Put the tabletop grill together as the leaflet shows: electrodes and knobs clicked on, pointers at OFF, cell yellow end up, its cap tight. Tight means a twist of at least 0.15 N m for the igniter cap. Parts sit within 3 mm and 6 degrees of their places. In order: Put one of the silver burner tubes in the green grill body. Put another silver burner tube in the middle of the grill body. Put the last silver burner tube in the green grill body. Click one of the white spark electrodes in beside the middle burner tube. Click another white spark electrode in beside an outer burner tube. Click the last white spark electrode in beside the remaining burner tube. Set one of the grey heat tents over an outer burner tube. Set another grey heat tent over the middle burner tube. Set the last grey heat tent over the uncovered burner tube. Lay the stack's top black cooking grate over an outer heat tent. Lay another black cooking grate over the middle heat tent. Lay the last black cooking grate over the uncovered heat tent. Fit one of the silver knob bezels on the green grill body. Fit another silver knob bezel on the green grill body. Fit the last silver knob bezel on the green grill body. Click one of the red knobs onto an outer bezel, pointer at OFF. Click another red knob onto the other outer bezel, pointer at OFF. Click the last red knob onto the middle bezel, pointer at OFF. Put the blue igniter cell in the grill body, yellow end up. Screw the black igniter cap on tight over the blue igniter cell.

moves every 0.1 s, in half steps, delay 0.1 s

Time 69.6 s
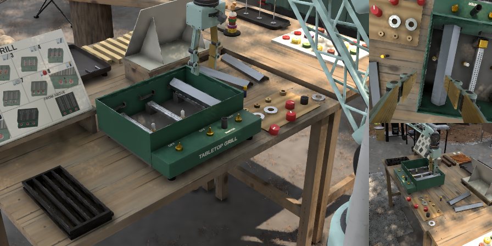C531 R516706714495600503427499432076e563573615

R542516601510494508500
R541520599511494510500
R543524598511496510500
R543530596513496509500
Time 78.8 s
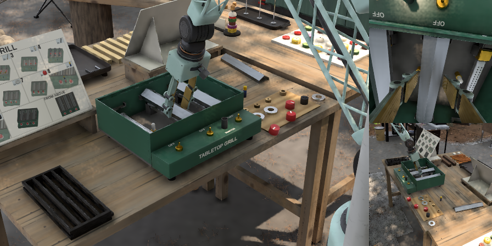C531 R490727668480595524424500435068e548554588

R500460502
R500430500
R500412500
R500416500
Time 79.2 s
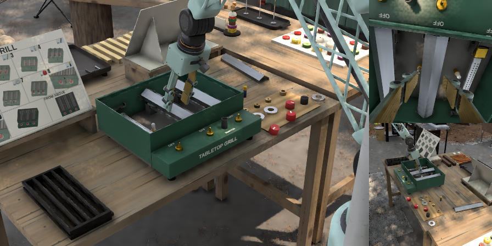C531 R490717668479595524424500435068e553547582

R500436502
R500464502
R500486500
hold
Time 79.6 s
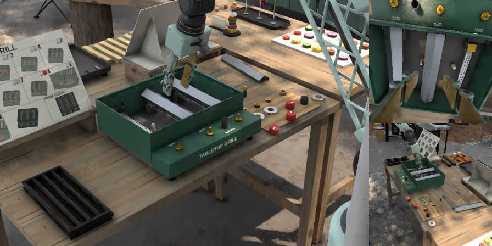C531 R490705668480595524424500435068e556543578

R498502500
hold
B500497500
B500490500
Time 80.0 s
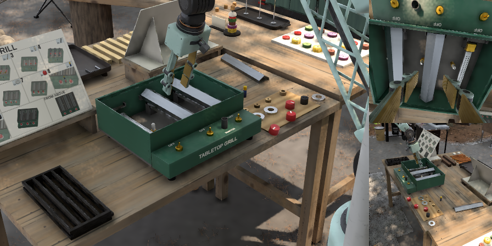C531 R490705668480595524424500435068e555543578

B500478500
B500466500
B500456500
B500448500
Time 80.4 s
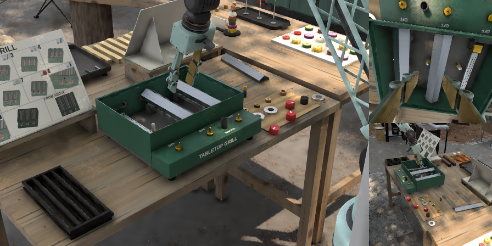C531 R498705675480595524424501435068e565543586

B500443500
B500439499
B500438499
B500438500
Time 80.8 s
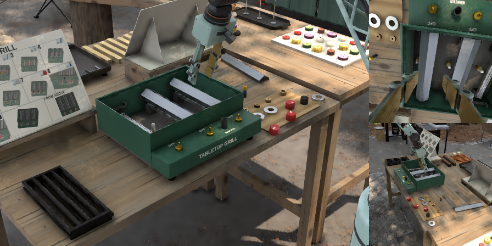C531 R517705691480595524424500435068e585543603

B500442500
B500448500
B500456500
B500465500
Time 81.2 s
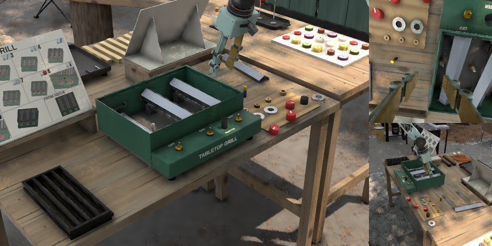C531 R535705707479595524424500435068e602543618

B500475500
B500486500
hold
hold
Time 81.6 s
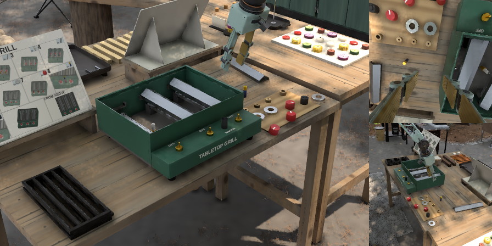C531 R542705713479595523424500435068e608543623

hold
hold
hold
R506506523
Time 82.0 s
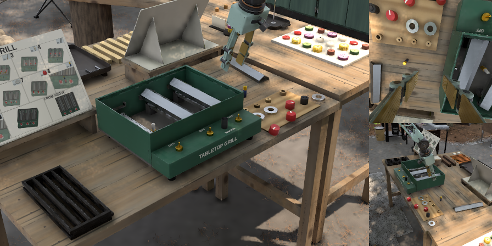C531 R542705713480595524424500435068e607543623

R511512551
R518520580498502499500
R522520594498504499508
R524522601498506499500
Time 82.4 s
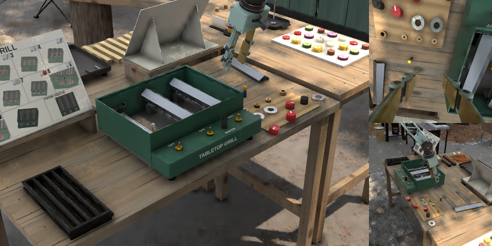C531 R545707725481596522424500435068e608550633

R524524603498506500500
R524524603500506500500
R522524604501506498500
R522524604501506498500
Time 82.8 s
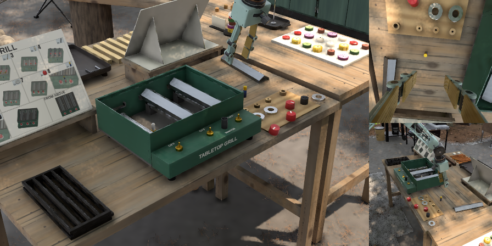C531 R549712744482596520422498438076e609559644

R522524604501506498500
R524526603502506500500
R522528602502506500500
R524530601502506500500
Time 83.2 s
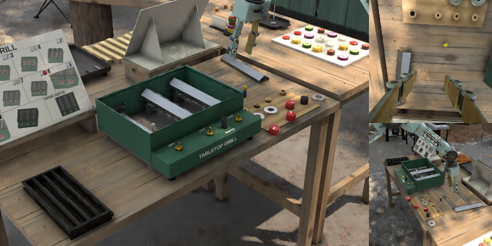C531 R555718769486597517419498442076e610580663

R522532602504506499500
R522536602504506499500
R521540598503506497500
R518546588504506499500
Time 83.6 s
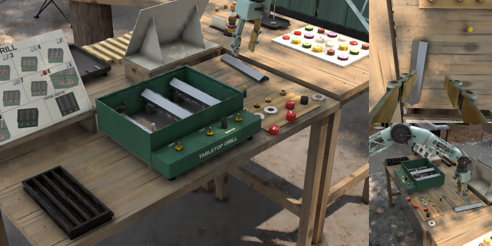C531 R560724790488598516417499445076e611602677

R514548573504504501500
R510544549504502501500
R502538526
R499520511
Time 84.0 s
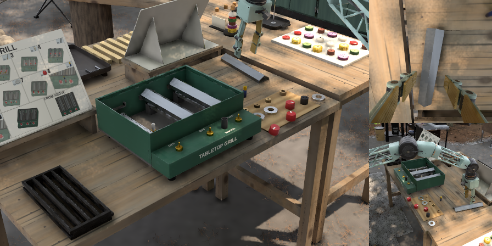C531 R563734804489598515415499447076e612620684

hold
hold
hold
hold
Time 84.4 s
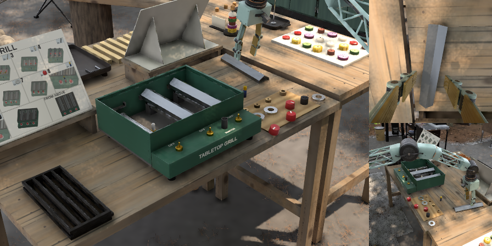C531 R563735804489598517415500447076e612619684

hold
hold
R498500500
hold
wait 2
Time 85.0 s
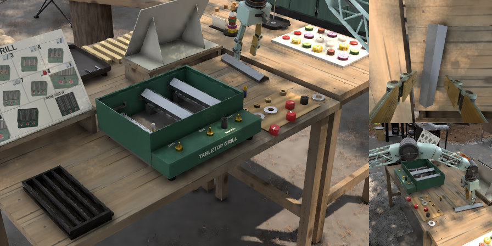C531 R563735804489598517415500447076e612619684

R498520500
R499542502
R499560502
R500558500
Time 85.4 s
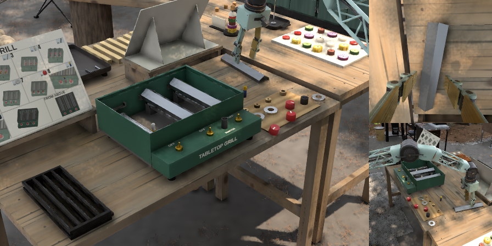C531 R562741805489598517415500447076e611622684

R500548500502502500500
R500534500
R500516498
hold
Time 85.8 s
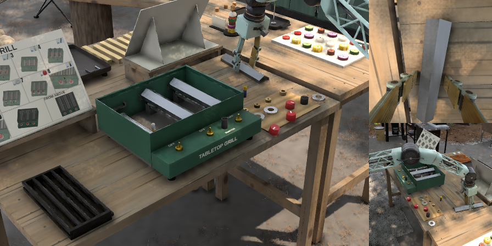C531 R562751805489598518415500448076e611627686

hold
R500500500500500500460
R500500500500500500460
R500500500500500500460
hold
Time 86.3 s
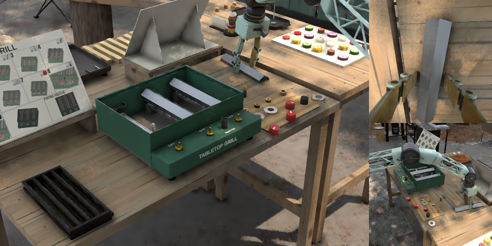C531 R562750805489598518415500448073e611627686

R500502500500500500460
R500502500500500500460
R500502500500500500490
R500502500500500500490
R500502500500500500490
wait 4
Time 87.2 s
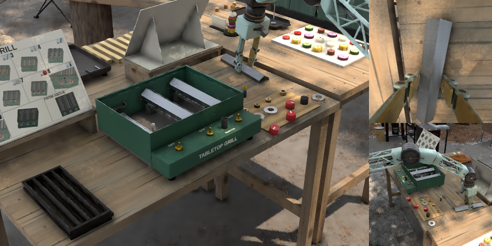C531 R562750805489598518415500448055e611627686

R500484500
R500462498
R494430491
R487414481
R476410463498498499500
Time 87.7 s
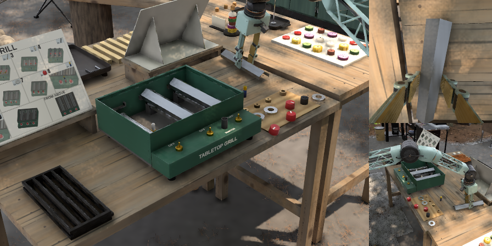C531 R562743804489598519415500448055e611621684

R466416449
R455426437498498499500
R451436428498498499500
R444446419498496499500
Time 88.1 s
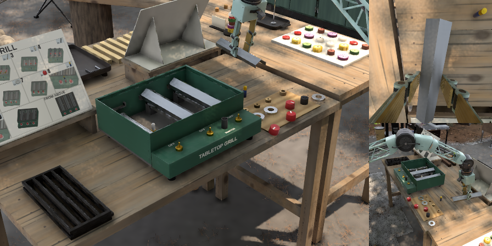C531 R554724792489597519416501446055e607599673

R444454415
R441460414496496499500
R441466414
R441472412496496499500
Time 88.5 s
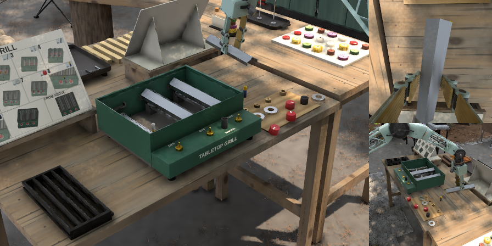C531 R541715774488597519417501444055e601584661

R440476410
R440478410
R438480410496496501500
R438484408
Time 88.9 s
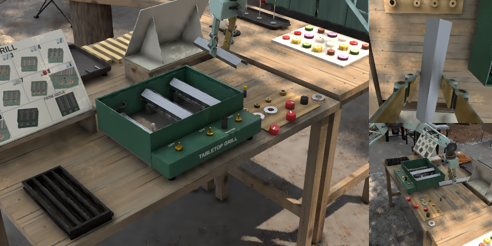C531 R529710755488598519418501443055e594573649

R440486408496496499500
R440488408
R438488408498496499500
R438490410498496500500
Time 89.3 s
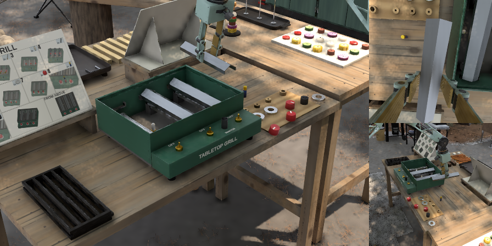C531 R517708738488598518419501441055e589568640

R438492410
R438492408496496501500
R438492408
R440492410498496500500
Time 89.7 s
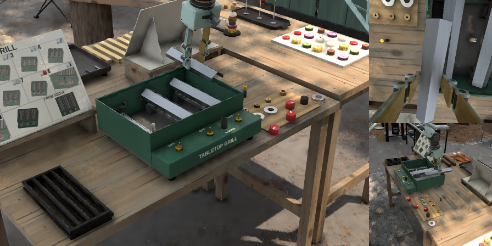C531 R502706716487598518421501439055e581562626

R440492410498496500500
R440496408
R438498408498498500500
R438496408498496500500
